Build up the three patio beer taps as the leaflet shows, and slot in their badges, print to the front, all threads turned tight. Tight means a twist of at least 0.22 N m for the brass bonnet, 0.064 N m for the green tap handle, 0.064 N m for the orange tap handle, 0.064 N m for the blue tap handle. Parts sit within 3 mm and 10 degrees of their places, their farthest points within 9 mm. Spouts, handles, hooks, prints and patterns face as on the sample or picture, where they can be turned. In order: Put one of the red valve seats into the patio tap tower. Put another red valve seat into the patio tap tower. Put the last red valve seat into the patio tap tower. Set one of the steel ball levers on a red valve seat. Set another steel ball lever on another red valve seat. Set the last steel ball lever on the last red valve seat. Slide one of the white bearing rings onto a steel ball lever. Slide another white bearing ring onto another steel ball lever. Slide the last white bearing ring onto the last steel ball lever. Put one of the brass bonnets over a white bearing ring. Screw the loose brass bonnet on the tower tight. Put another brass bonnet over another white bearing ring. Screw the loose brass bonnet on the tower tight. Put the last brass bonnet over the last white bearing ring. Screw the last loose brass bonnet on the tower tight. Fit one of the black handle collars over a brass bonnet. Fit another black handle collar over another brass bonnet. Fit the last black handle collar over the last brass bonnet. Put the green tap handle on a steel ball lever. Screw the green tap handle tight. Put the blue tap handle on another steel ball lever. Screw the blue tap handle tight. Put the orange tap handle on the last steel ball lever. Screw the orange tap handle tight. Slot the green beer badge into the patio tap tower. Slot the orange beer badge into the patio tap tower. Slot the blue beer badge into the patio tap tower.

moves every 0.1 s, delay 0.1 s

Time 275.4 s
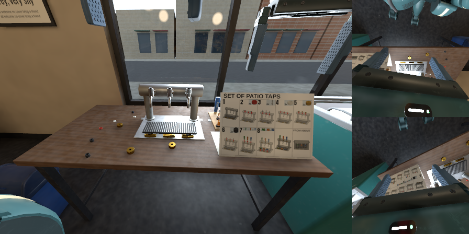C530 R548511313500600501403500526110e579478248 L486495295500600499403500526110e422477279 E515530

hold
R500498500 L500498500
R500494500e500494500 L500494500e500494500
R500488500e500486500 L500488500e499487500
R500482500e500481500 L500482500e499481500
R500477500e499479501 L500477500e501479500
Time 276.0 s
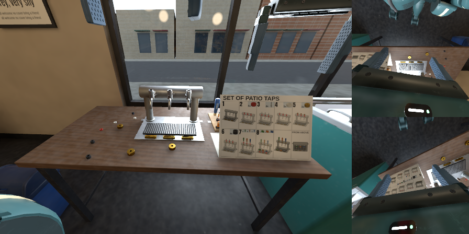C530 R548511313500600501403500526110e579478248 L486495295500600499403500526110e422477279 E515530

R500474500e498479501 L500473500e503478499
R500476500e499479501 L500476500e502479500
R500479500e500480500 L500479500e500480500
R500480500e500480500 L500480500e500480500
R500480500e500480500 L500480500e500479499
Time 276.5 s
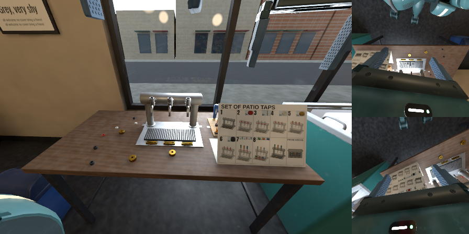C530 R548509313500600501403500526110e578478248 L486494295500600499403500526110e423476279 E515530

R500479500e500480500 L500480500e500479499
R500479500e500479500 L500479500e500479499
R500480500e500479500 L500479500e500479500
R500481500e500479500 L500480500e499480502
R500480500e500479500 L500480500e499480502
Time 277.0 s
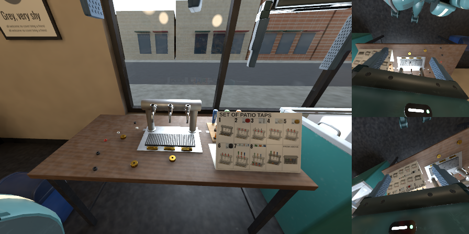C530 R548510313500600501403500526110e578478248 L486494295500600499403500526110e423476279 E515530

R500479500e500479500 L500479500e500479500
R500478500e500479500 L500479500e500479499
R500480500e500480500 L500480500e500480501
R500484500e502480499 L500484500e498481501
R500490500e502484499 L500490500e497485501
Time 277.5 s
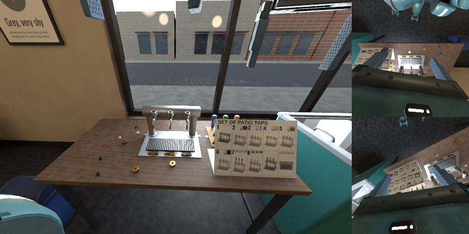C530 R548510313500600501403500526110e579478248 L486494295500600499403500526110e423477279 E515530

hold
hold
hold
hold
hold
hold
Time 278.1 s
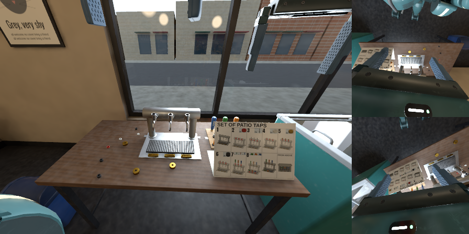C530 R548511313500600501403500526110e579478248 L486495295500600499403500526110e422477279 E515530

R501501501500502500500
R504503502500504500500
R506505502500507500500e507503502
R508506503500509500500e511505503
R511508504501512500500e512506504
R512510505501515500500e513508504
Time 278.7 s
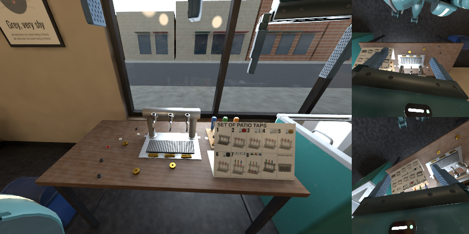C530 R551514314500600501407500537110e583480249 L486495295500600499403500526110e422477279 E515530

R514512506501517500500e515509504
R517514507501519500500e517510504
R518516507501522500500e519512504
R520517508502525500500e520515504
R521518508503526500500e521516503
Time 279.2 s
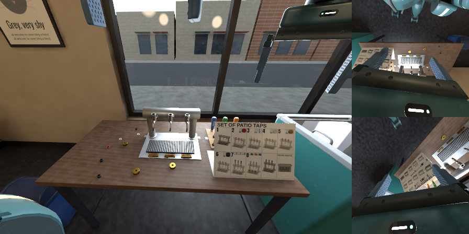C530 R559521318500600503427498568110e592486251 L486496295500600499403500526110e422477279 E515530

R522520508503528501500e522518502
R523521508503530501500e523519502
R525522508504532501500e524521501
R525522507505533502500e524522499
R526523506505534502500e523524497
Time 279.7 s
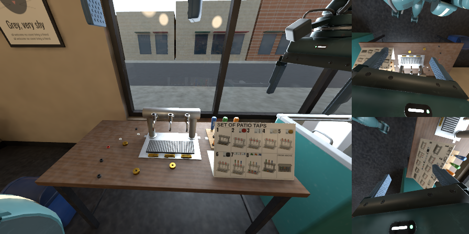C530 R572532322502600509474492596110e605497251 L486496295500600499403500526110e422477279 E515530

R526523506506536503500e522525496
R527524506506537503500e522525495
R528523505507537504500e521525493
R528522504508537504500e520526491
R527521502508537504500e518526490
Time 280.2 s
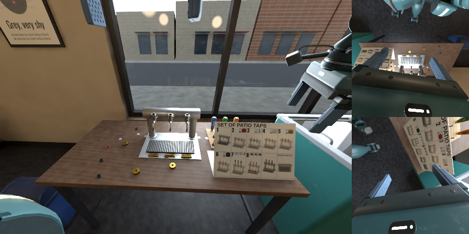C530 R587545325504598519541481589110e616511248 L486495295500600499403500526110e422477279 E515530

R527521501508537505500e517525489
R528520500509537506500e516524486
R528518499510536506500e514523485
R527516498510535505500e512522485
R526515497510533505500e510520486
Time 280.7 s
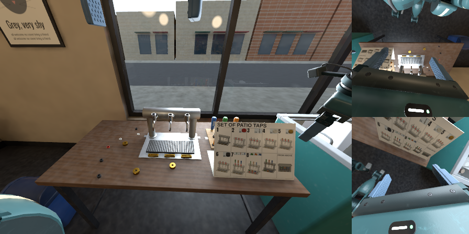C530 R602555325511595530589477539110e624524241 L486495295500600499403500526110e422477279 E515530

R525513495510532506500e509518484
R524511494510530506500e508517484
R522510494509527505500e506514486
R521509494509525505500e505513486
R519507494509523504500e504512487
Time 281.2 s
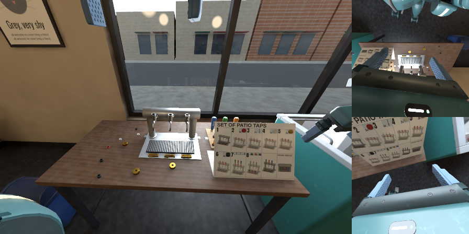C530 R615562323521590538597485482110e628533233 L486495295500600499403500526110e422477279 E515530

R517506494508520504500e503510488
R515505494507518503500e503510488
R513504495507515503500
R511503496505512502500
R508502496504509502500
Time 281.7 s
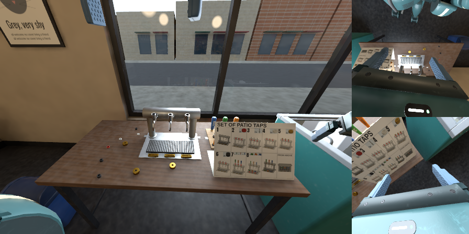C530 R623564320528586543586497449110e630537227 L486495295500600499403500526110e422477279 E515530

R505502497503506501500
hold
R501500500500501500500
hold
hold
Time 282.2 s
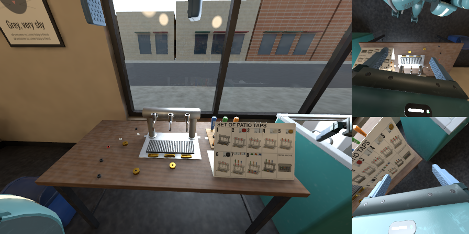C530 R625565319531585543582500442110e630538225 L486495295500600499403500526110e422477279 E515530

L499501500
L496504503
L491510507501501500500
L482518514502503499500
L474525521504505499500e468516508
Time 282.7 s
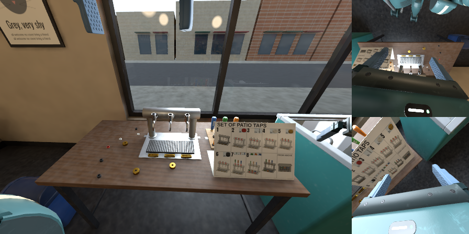C530 R625565319530585543582500442110e630538226 L481500298501600501404500528110e417479281 E515530

L467529526506509498500e461522508
L465529529509512497500e458528508
L465527531510514496500e458532507
L467524531510515495500e460535505
L467523531510516495500e462542508
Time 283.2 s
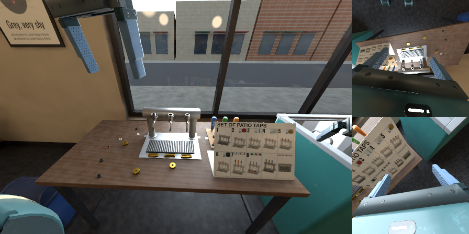C530 R625565319530585543582500442110e630538225 L464515314509598515413501548110e395495285 E515530

L467523532510515495500e465547509
L468523533508512495500e470543504
L471521530506508496500
L477515522503500498500
L484510515500492500500
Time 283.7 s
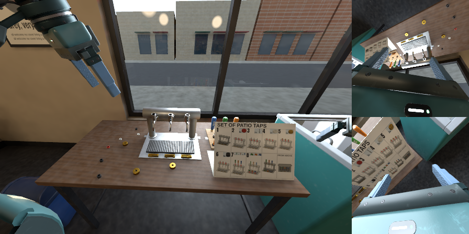C530 R625565319531585543582500442110e630538225 L448527329521595525422501563110e381515287 E515530

L488507512499486501500
L489507512498483502500
L488508511498481502500
L489508510497481501500
L490507509497481501500e502497500
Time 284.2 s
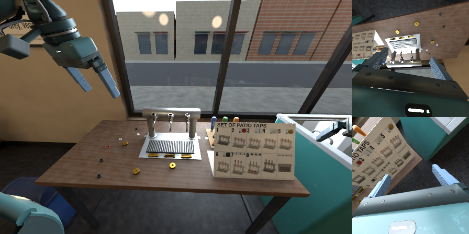C530 R625565319531585543582500442110e630538225 L441531335511596526407500536110e381517287 E515530

L490506509497481501500e503495500
L490506509497481501500
L490506508496481500500
L491506508496481500500
L492506508496481500500
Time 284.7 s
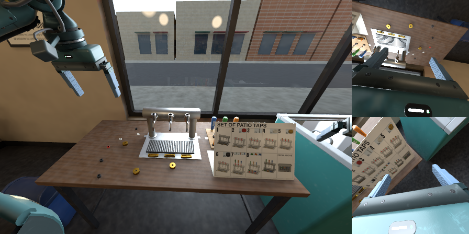C530 R625565319531585543582500442110e630538225 L436534340501598521400501501110e382515289 E515530

L492506507496481500500
L492506507496482499500
L493506507496482499500e503496502
L494506507496481499500e504495502
L494505506497481499500
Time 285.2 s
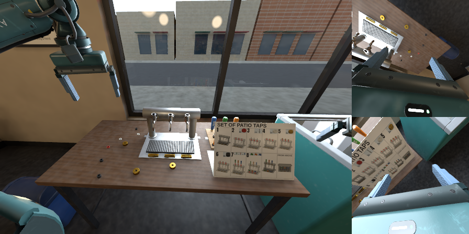C530 R625565319531585543582500442110e630538225 L432537344496599513406500466110e384513290 E515530

L494505506496482498500
L494506506496482497500
L494506507496481497500
L495505507497481497500
L495505506497482497500
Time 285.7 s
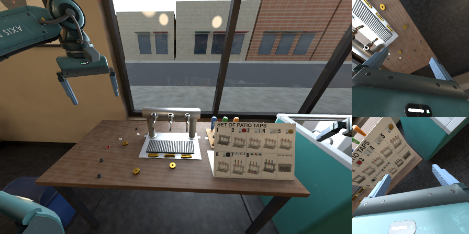C530 R625565319531585543582500442110e630538225 L429540347497600504424501435110e385514292 E515530

L495505506497482497500
L496505506497483497500e502498501
L498503504498489498500
hold
hold
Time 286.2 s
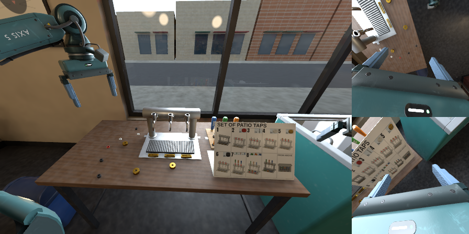C530 R625565319531585543582500442110e630538225 L427542350501600499441500419110e386513293 E515530

hold
L498503503499493498500
L497505506498485496500
L496506507498481496500
L496505507498481496500
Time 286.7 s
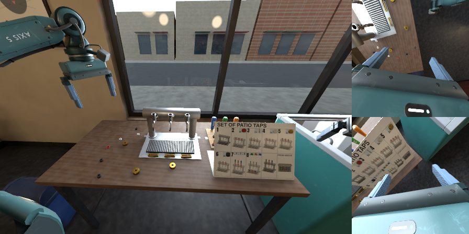C530 R625565319531585543582500442110e630538225 L426543352505600498457500410110e386514293 E515530

L497505507498481495500
L497506508499481495500
L497506508499482495500
L497506508499482495500e497502497
L497505508500481495500
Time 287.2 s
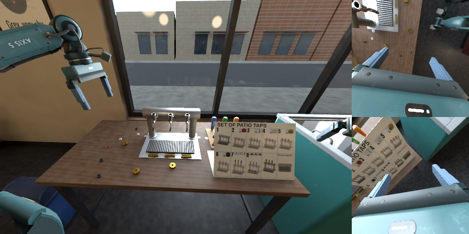C530 R625565319531585543582500442110e630538225 L424546356515599498491500400110e385516293 E515530

L497505508501481495500
L497506508501482495500
L498506508501482495500
L498506509501482495500
L498506509501482496500
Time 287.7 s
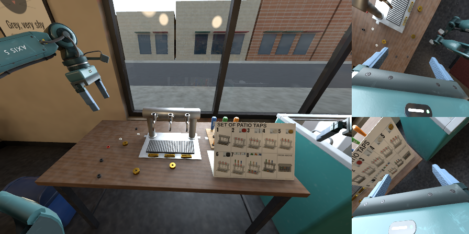C530 R625565319531585543582500442110e630538226 L423550360523597506526500403110e382520292 E515530

L498506509502481496500
L498506509502481495500
L498506510502482495500
L499507510503482496500
L499507510503481496500
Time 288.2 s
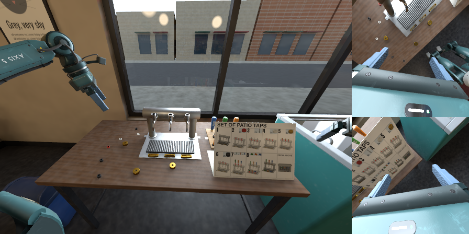C530 R625565319531585543582500442110e630538225 L422553366526595519557500418110e379523290 E515530

L499507509503481496500
L499508509504482497500e495512498
L500508509504482497500e495513498
L501508509504481497500
L502508509504481497500
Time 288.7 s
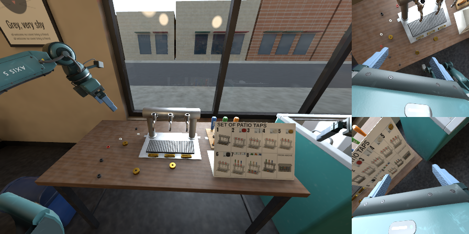C530 R625565319531585543582500442110e630538225 L422557371523591534582500443110e377528288 E515530

L503509508504482497500
L503509507504482498500
L505509505504481498500
L507509504504481498500
L509508502504481499500
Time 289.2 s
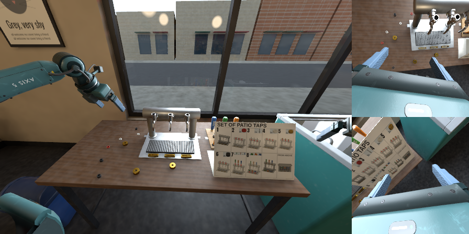C530 R625565319531585543582500442110e630538226 L424562374512588546597500476110e376530288 E515530

L510507499504482499500
L511505497503483499500
L510503495503484499500
L507502495502488500500
L504501497501493500500
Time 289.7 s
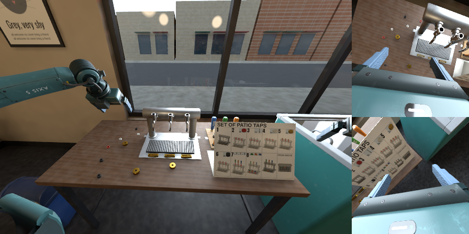C530 R625565319531585543582500442110e630538226 L429565372497585553600500506110e378528291 E515530

L502500499
L501500499500499500500
hold
hold
hold
B501502497
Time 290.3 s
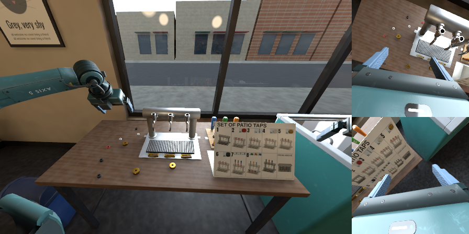C530 R625565319531585543582500442110e630538226 L430565372495585553600500508110e379527291 E515530

B502507491
B503512483
B504517477
B505521471
B506525466
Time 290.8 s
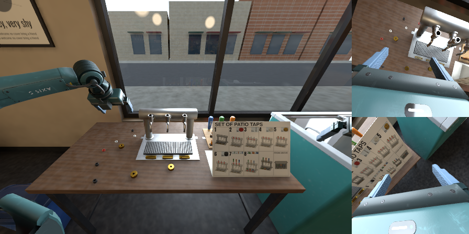C530 R625565319530585543582500442110e630538226 L430565372495585553600500508110e379527291 E515530

B507529461
B508532457
B509534454
B509535452
B510536450
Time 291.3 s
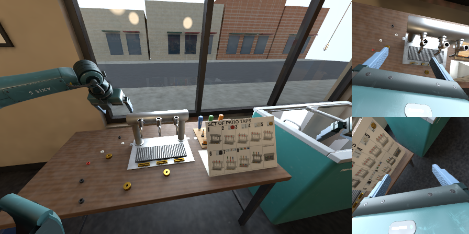C530 R625565319531585543582500442110e630538225 L430565372495585553600500508110e379527291 E515530

B510537450
B510537450
B509535452
B509533454
B508531457
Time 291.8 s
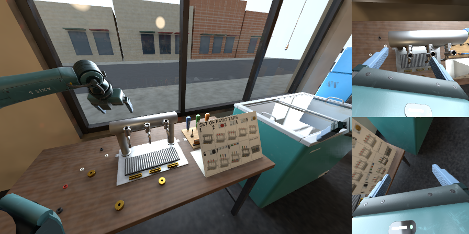C530 R625565319531585543582500442110e630538225 L430565372495585553600500509110e379527291 E515530

B507529460
B506525465
B506521471
B505517477
B503513483
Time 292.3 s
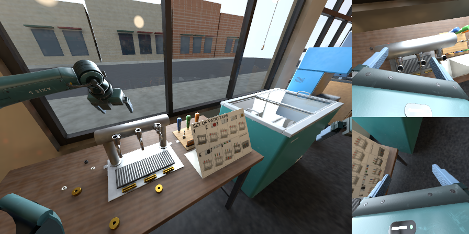C530 R625565319531585543582500442110e630538225 L430565372495585553600500508110e379527291 E515530

B501508490
hold
hold
hold
hold
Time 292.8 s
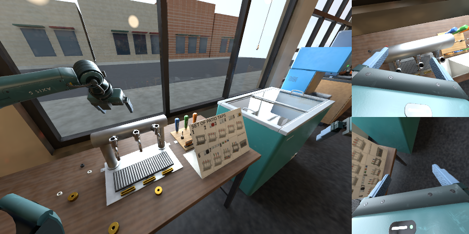C530 R625565319531585543582500442110e630538225 L430565372495585553600500508110e379527291 E515530

hold
B499501500
B495506500
B488514500
B481521500
B479524500
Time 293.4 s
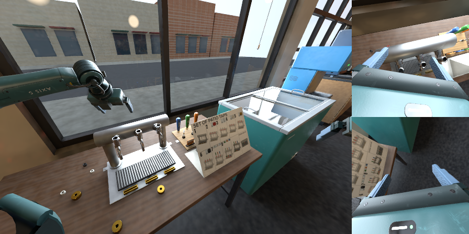C530 R625565319530585543582500442110e630538225 L430565372495585553600500509110e379527291 E515530

B482521500
B488514500
hold
hold
hold
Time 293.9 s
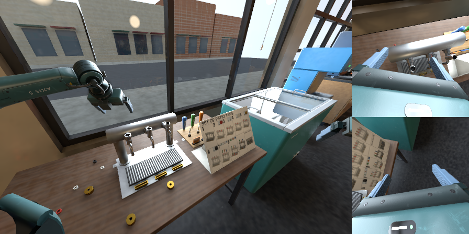C530 R625565319531585543582500442110e630538226 L430565372495585553600500508110e379527291 E515530

hold
hold
hold
hold
L496503504500500500460
